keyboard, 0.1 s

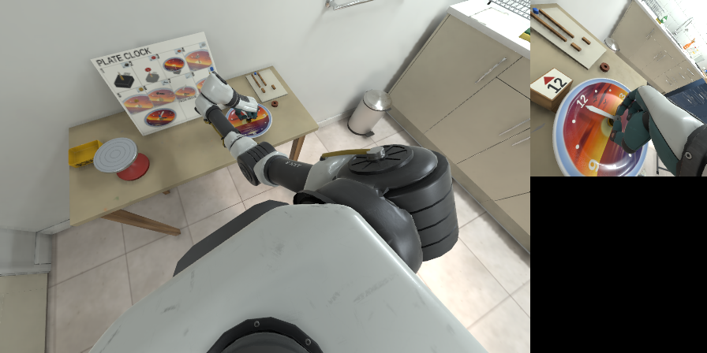R -71 599 561, 1 100 0, 91 0 42, 4, tips 17 33 107, 18 58 108, 7 44 64, -10 43 58, -22 41 53. Base. Head -35 65. Camera 1505, 0 91 42, 100 0 0

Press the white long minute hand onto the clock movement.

> x4
